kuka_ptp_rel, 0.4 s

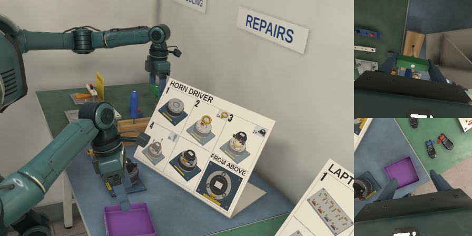R joints 27 64 -21 128 -122 101 50, 407 -333 146, 32 -10 -94, -15 -99 5, 85. L joints 82 28 -67 65 76 -103 -135, 587 212 190, 1 -2 -100, 20 -98 3, 75. Torso joints 383. Base. Camera 293 -1089 707, 25 87 -42, 97 -24 9

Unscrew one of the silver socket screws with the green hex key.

R: PTP_REL {A1 -0.20, A2 0.03, A3 -0.02, A4 0.02, A5 -0.13, A6 -0.18, A7 0.02}
L: PTP_REL {A1 5.29, A2 0.00, A3 -2.52, A4 2.08, A5 4.79, A6 -2.22, A7 -8.32}
L: GRIP(65.6)
SET_torso({t1 1.1})
